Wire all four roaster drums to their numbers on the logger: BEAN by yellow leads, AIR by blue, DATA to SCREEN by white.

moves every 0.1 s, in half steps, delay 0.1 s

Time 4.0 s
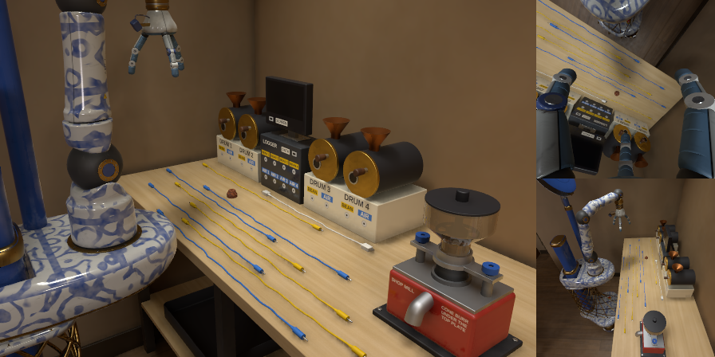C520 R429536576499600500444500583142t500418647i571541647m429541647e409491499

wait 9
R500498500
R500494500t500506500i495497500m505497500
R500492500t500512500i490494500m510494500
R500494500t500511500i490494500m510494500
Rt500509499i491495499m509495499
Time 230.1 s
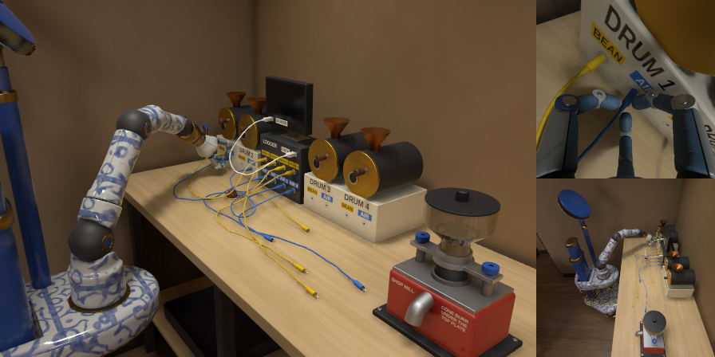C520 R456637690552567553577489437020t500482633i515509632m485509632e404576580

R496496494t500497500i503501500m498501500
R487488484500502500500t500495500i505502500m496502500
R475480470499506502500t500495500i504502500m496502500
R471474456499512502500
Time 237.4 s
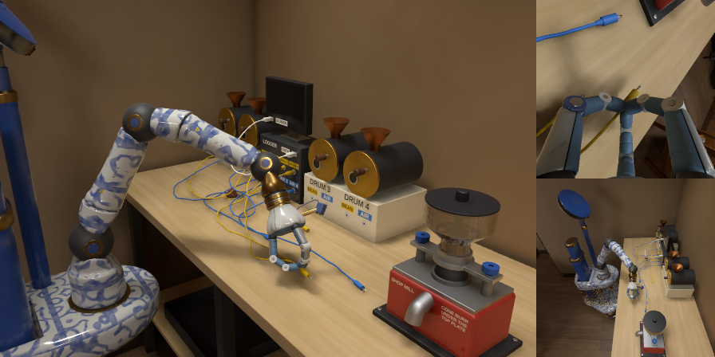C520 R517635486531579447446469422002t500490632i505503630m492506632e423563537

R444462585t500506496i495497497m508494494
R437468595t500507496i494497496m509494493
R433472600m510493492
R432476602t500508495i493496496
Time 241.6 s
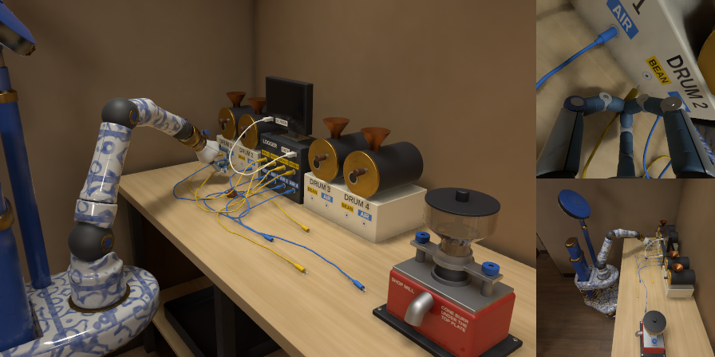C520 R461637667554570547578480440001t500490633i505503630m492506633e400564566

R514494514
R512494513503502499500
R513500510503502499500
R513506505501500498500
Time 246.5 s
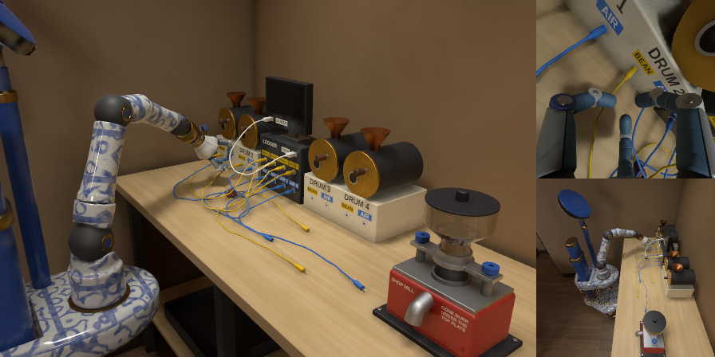C520 R460630659556568547577480439029t500477633i520511632m481511633e397560557

R476472389
R482474380
R488478381497504501500
R492482393498512504500
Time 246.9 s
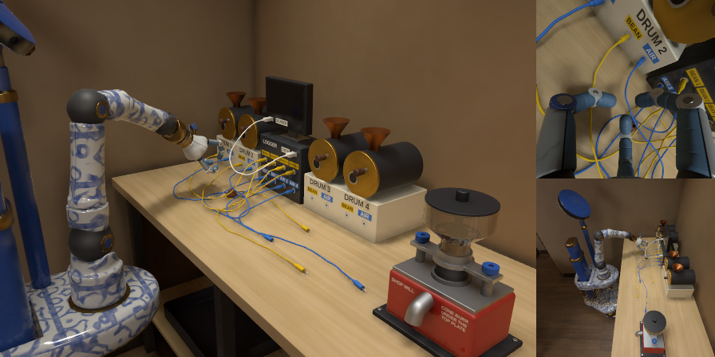C520 R455624639556568548577480439029t500477633i520511632m481511633e389554535

R496486403498522506500
R504488406498534506500
R512488401497544507500
R527488397496552509500
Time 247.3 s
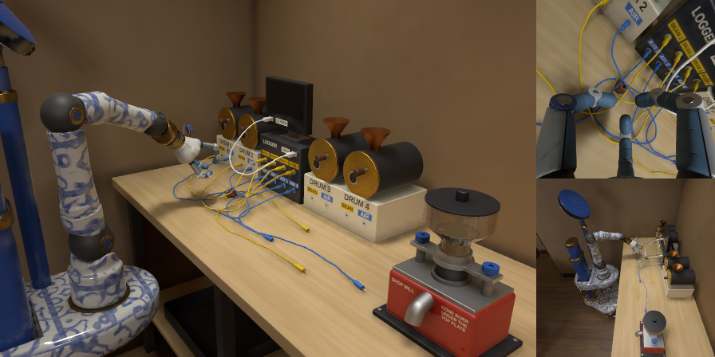C520 R454620613560570539567482428029t500477633i520511632m481511633e381554518

R544492393494556508500
R564496401494556508500
R581502414494556508500
R599506432494556508500
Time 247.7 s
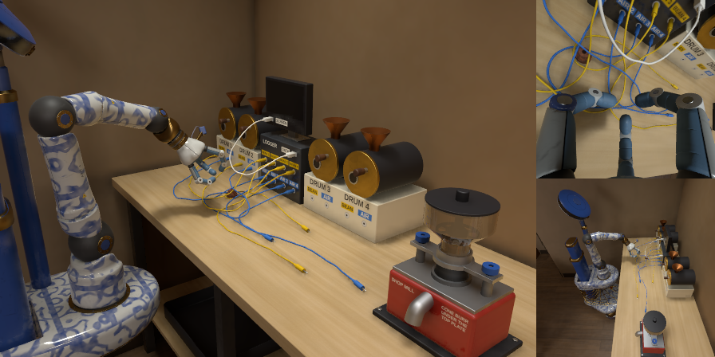C520 R461618593566574516541483410029t500477633i520511632m481511633e378554516

R610510448493556508500
R617516462491556507500
R618520470491554505500
R612524475491550505500
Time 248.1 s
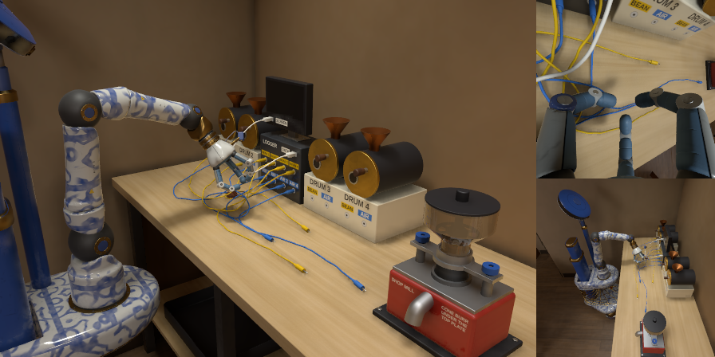C520 R482620578561578486503480402029t500477633i520511632m481511633e391554532

R603528475493548506500
R587532477494542504500
R576536479492536503500
R560538479492530503500
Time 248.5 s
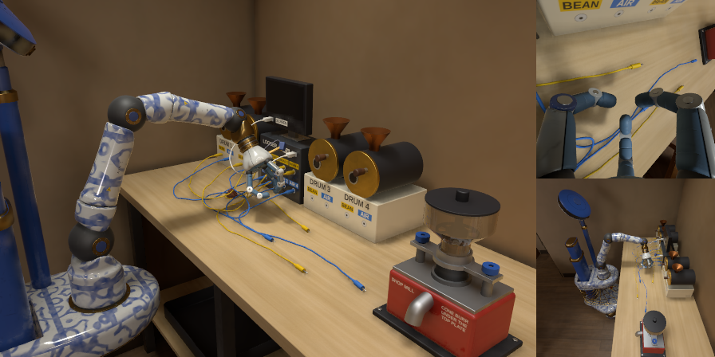C520 R506627571544580460466474410029t500477633i520511632m481511633e412562551

R546540482495524502500
R528534485498514499500
R515528489
R507516494
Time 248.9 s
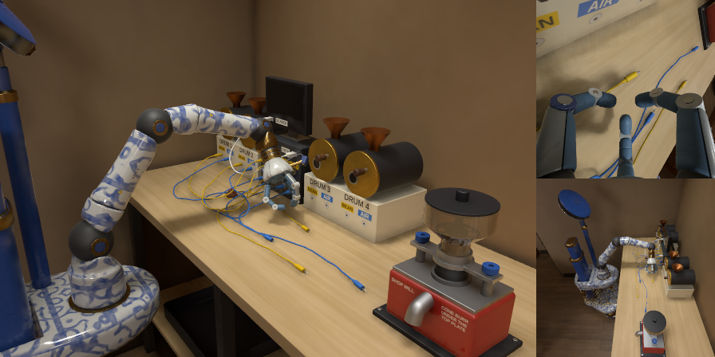C520 R516635567534579449451469419029t500477633i520511632m481511633e425571559

hold
R500500500500500500500
R500500500
hold
hold
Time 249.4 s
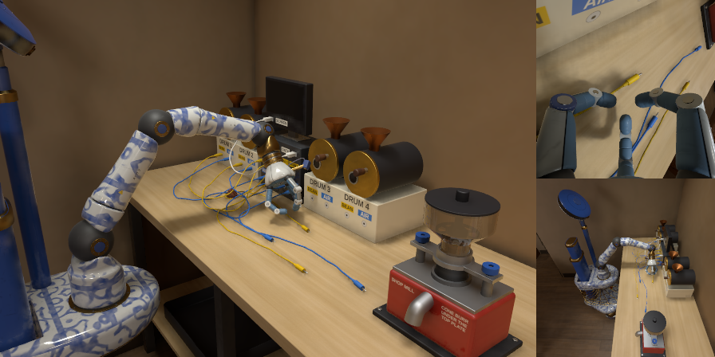C520 R517637566534579449450469419029t500477633i520511632m481511633e426571559

hold
R512510487500496500500t500506500i496498500m505497500
R526520474500494500500
R530526469500494500500t500506500i496498500
R527528470500494500500i496498500m503498500
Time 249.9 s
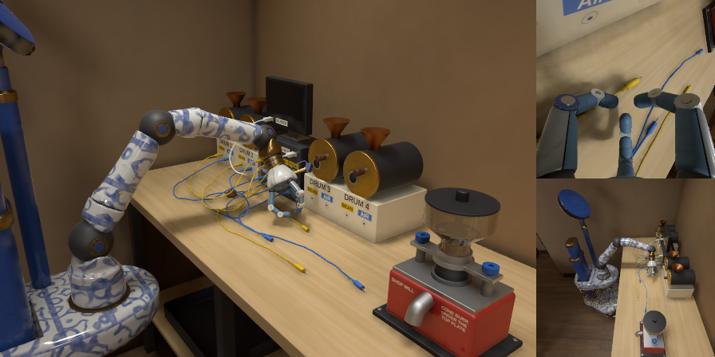C520 R519639565535579450452469418025t500480633i519510632m482510633e427572559

R521526476t500501499i497499499m503498498
R515524485500498500500t500501500i498499500m502499500
R507516494t500504500i496498500m504498500
R501508498
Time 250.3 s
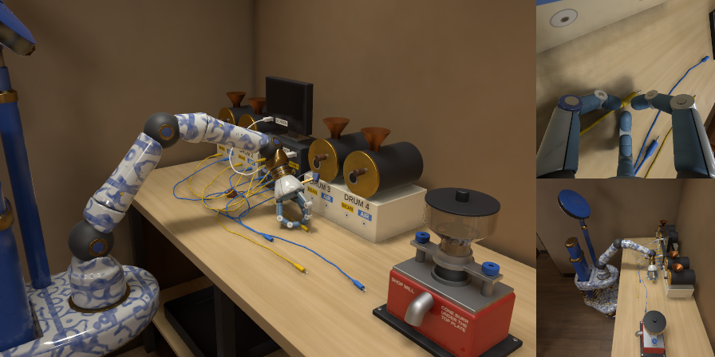C520 R525646559537579451455469416015t500484632i514508632m487507632e430573558

Rt500504500i496498500m504498500
R500504500t500504500i496498500m504497500
R500504500t500499500i496498500m500499500
R500504500t500499500i496498500
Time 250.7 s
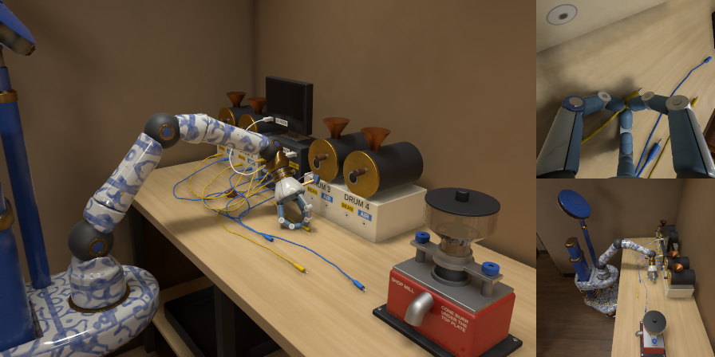C520 R525646558537579451455469416007t500489633i510506632m491506633e430573558

Rt500503498i497498498m504497497
Rt500504498i496498497m505496496
hold
Rt500504498m506496496
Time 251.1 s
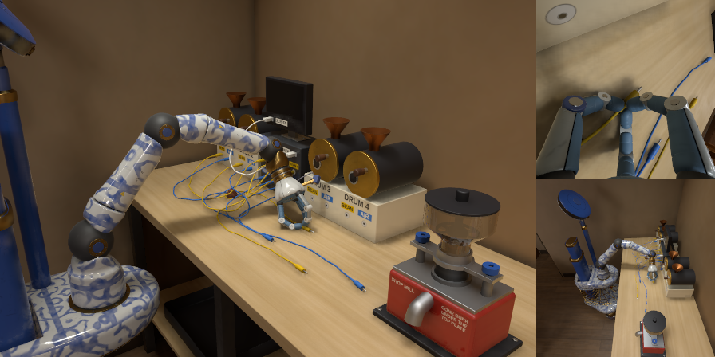C520 R525646558537579451455469416006t500489633i509505632m491506633e430573558

R498502499t500505497i497498499m506495495
R493492495m507494494
R487476490t500506496i496498498m507494494
R477462488t500506496i496498498m508494494
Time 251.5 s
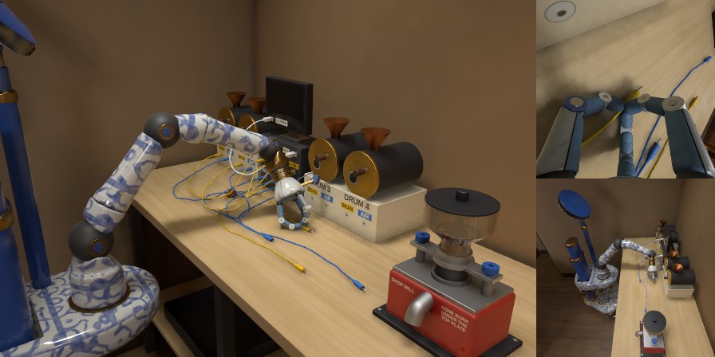C520 R524646558537579451455469416002t500490633i506503630m492506633e429573557

R467454486i497498498
R452450485
R437446485
R417448487i497498498
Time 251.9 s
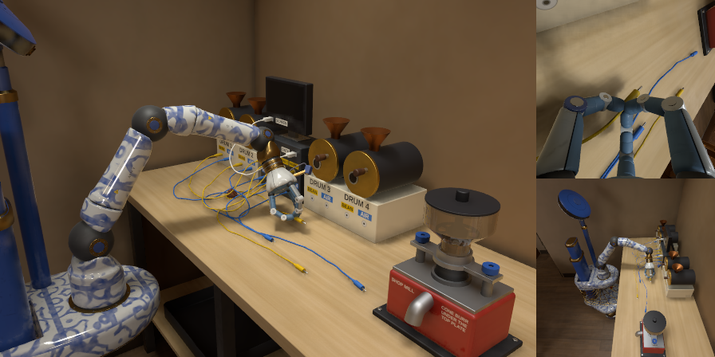C520 R517637555537579451455469416001t500490633i505503630m492506633e421566553

R405454489500498500500t500507496i496498497m509493493
R412468494500488500500t500508495i495497496m510493492
R425480499500476500500i494497496m510492492
R429488504502466501500
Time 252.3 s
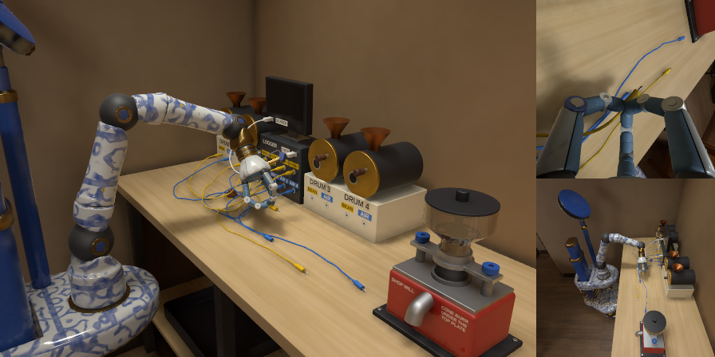C520 R499627553540579453459470414001t500491633i505503630m492506633e405557543

R432492509503456499500
R448496526502450496500
R467500545502446496500
R505508552503446497500
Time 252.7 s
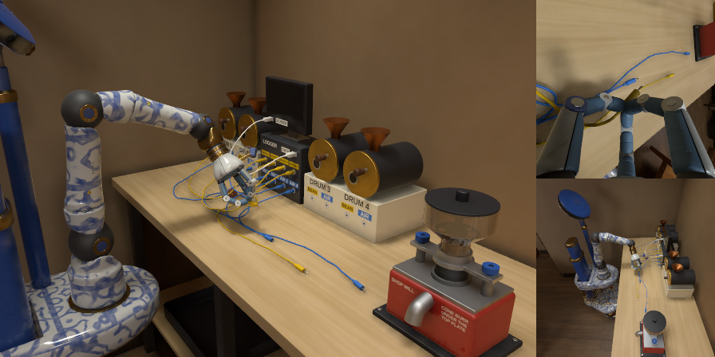C520 R485625557555578470487472405001t500491633i505503630m492506633e389553528

R540512551503446497500
R559516546502446496500
R566518540502444494500
R566520534502446494500
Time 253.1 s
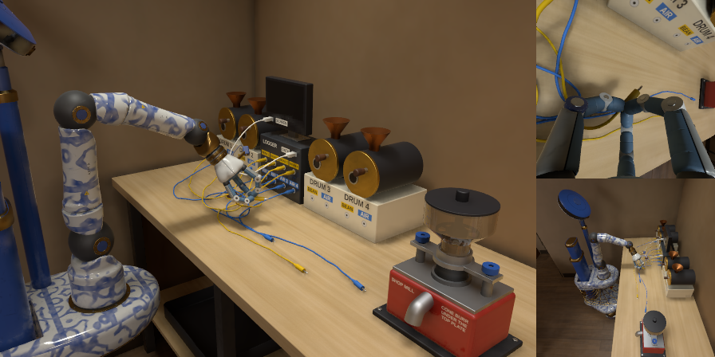C520 R491627568564577495526473407001t500491633i505503630m492506633e388553526

R566520529502448494500
R562518523502452494500
R560516518503456493500
R557516515501460492500
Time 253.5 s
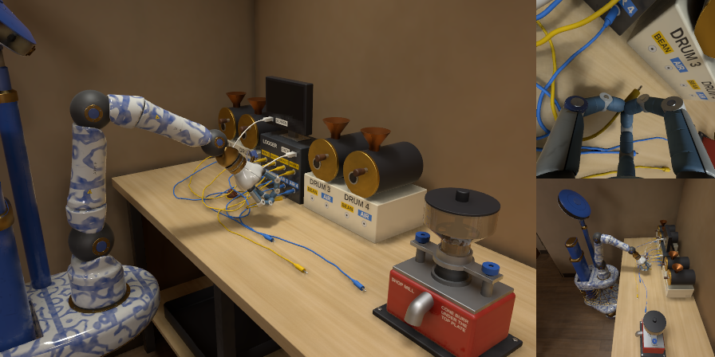C520 R504632576563575521558472423001t500491633i505503630m492506633e395554532

R553516513501462492500e560512501
R547514511502468494500
R540510508503482497500
R529506510i495497497
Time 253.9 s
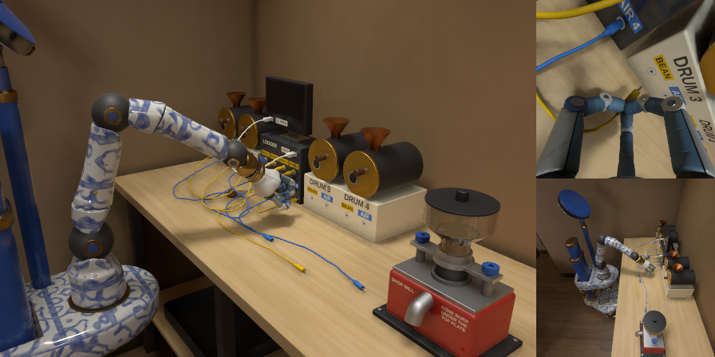C520 R514635579560572536574469440001t500491633i505503630m492506633e407556534

R517502505t500506496i497498498m508494494
R508502501
hold
hold
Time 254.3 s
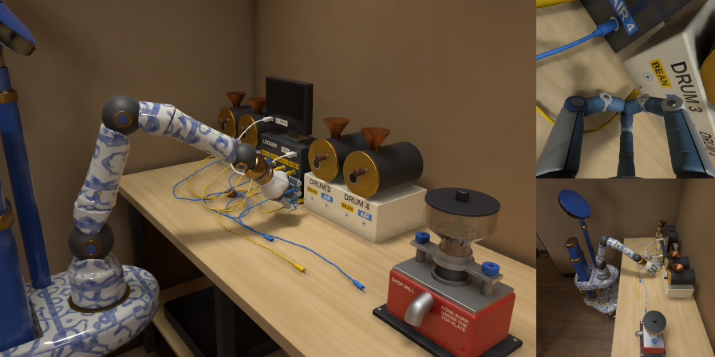C520 R520636580558571540576469443001t500491633i505503630m492506633e412558534

hold
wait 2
R507496505499498502500
R513494512497498503500
R514494514497498503500
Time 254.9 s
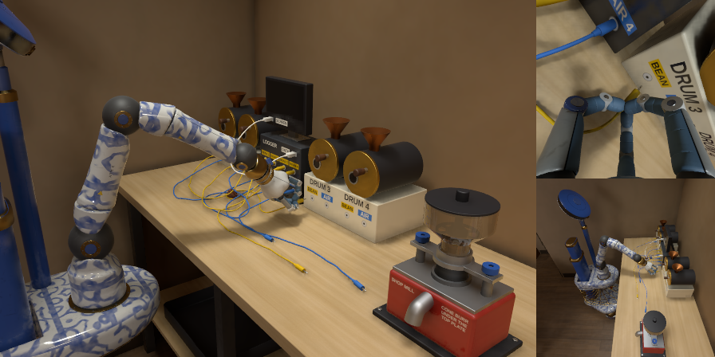C520 R520636580558571540577469443001t500491633i505503630m492506633e412558535

R513494512498498504500
R511500509
R511506505
R510506502
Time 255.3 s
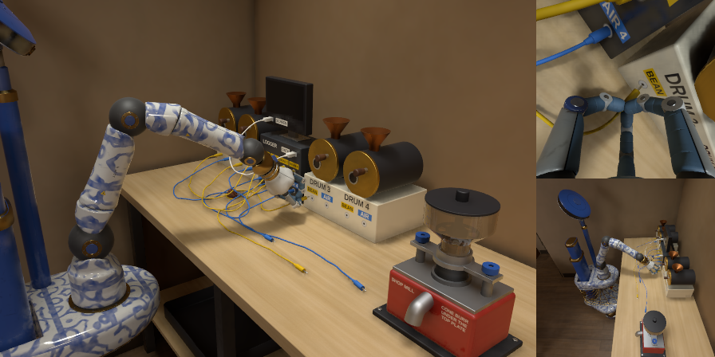C520 R523636583555573540578471445001t500491633i505503630m492506634e415559537

R511506500
R508504501
R508502501
R506500502
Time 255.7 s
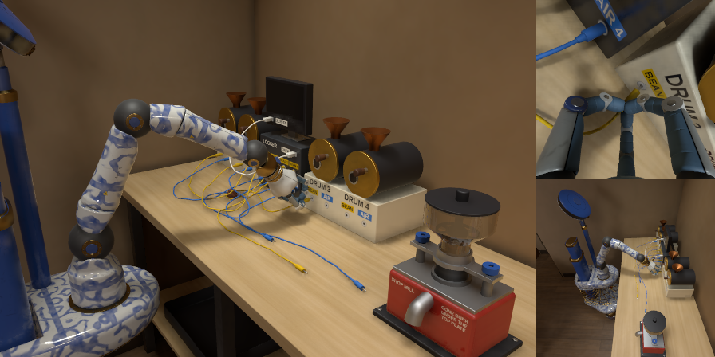C520 R525637583555573540578471445001t500491633i505503630m492506634e417560538

R505498504
hold
Rt500507496i495497497m509493493
R501500503t500508495i494497496m510492492
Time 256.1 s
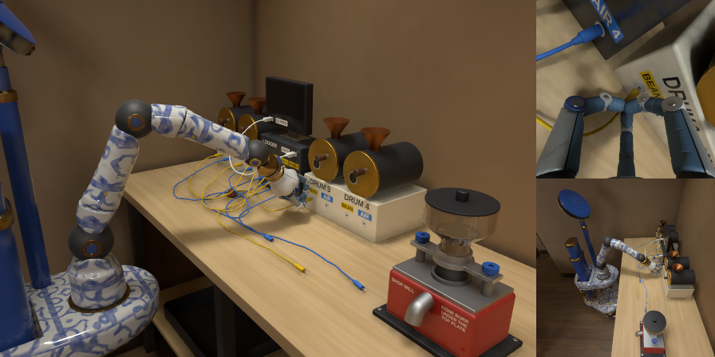C520 R526637584555573540578471445001t500491633i505503630m492506634e418561538

Rm511492491
Ri493496495
hold
hold
R504498502t500512491i489494491m515489486
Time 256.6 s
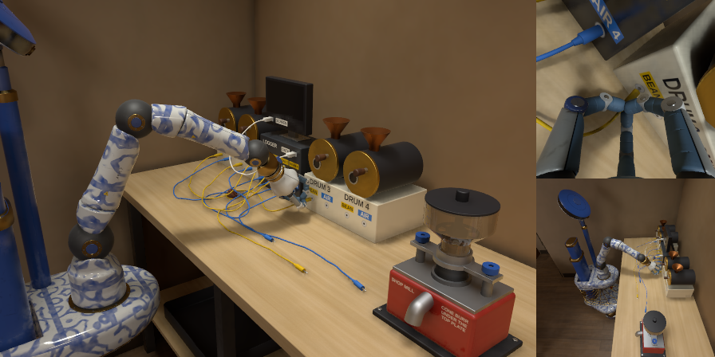C520 R526637584555573540578470445001t500491633i505503630m492506634e418561538

R507498505t500514489i487492488m518488483
R510498506
R510498506
R511500509
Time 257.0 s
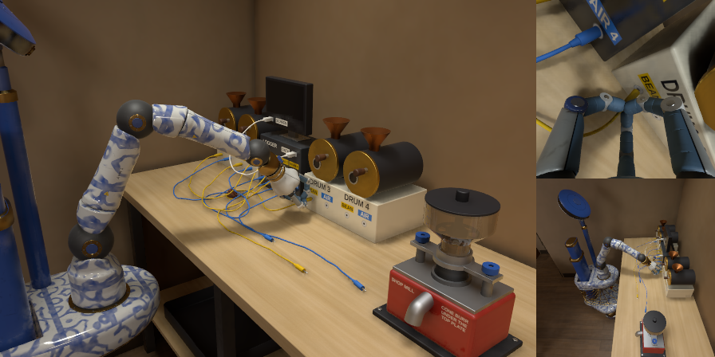C520 R527637585555573540578471445001t500491633i505503630m492506634e419561539

R511502509
R512500507
R513498510
R513500510
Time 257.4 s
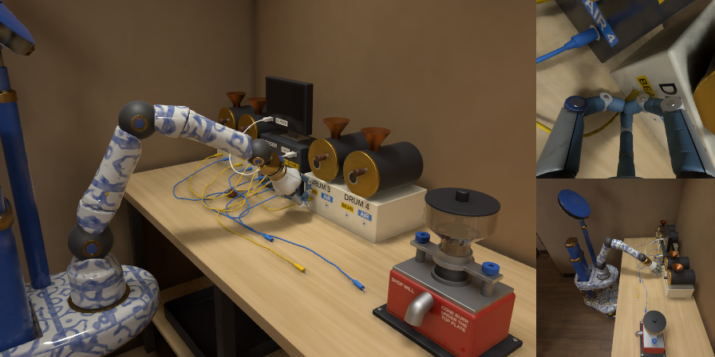C520 R528637585555574540578471445001t500490633i504503629m492506633e420562539

R514502508
hold
hold
R505502504
R498502499t500515490i488494490
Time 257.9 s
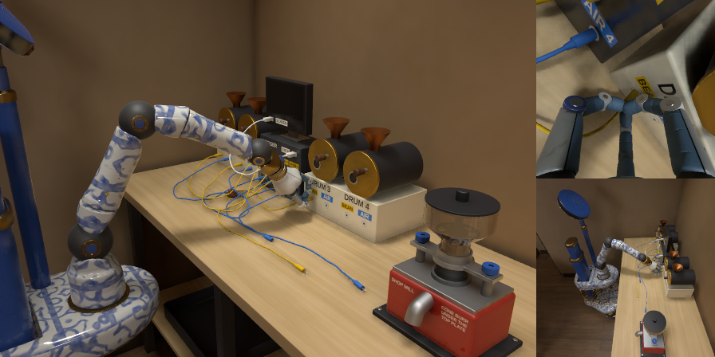C520 R528637585555574540578471445001t500490633i504502629m492505633e420562539

R498500499t500510493i493496494m513492488
Rt500500497i503502500m502498495
Rt500493500i510506503m494502499
Rt500492500i511507503m492503499
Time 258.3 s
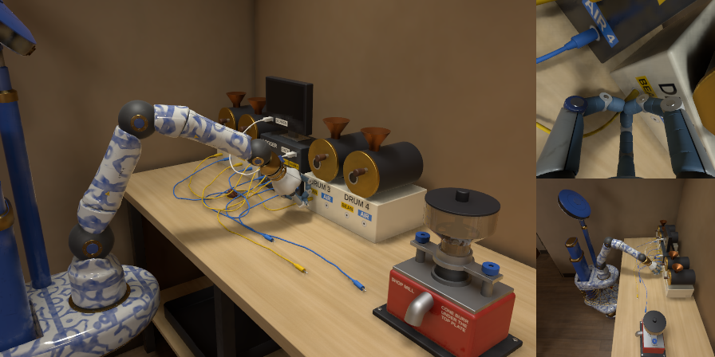C520 R528637585555573540578471445001t500490633i505503629m492506633e420562539

Rt500492501m492503501
Rt500497500i504502501m496502500
Rm499500500
Rt500501500
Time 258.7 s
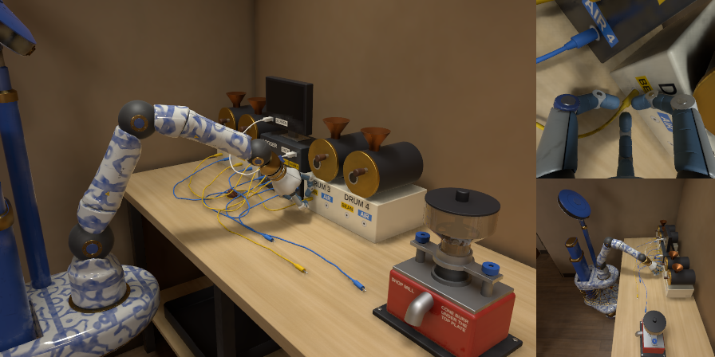C520 R528637585555573540578471445019t500482633i515509632m484509632e420562539

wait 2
R499498497
R493494495t500497500i503502500m498502500
R483486489t500494500i505503500m496503500
R470478477t500495500
R459472468
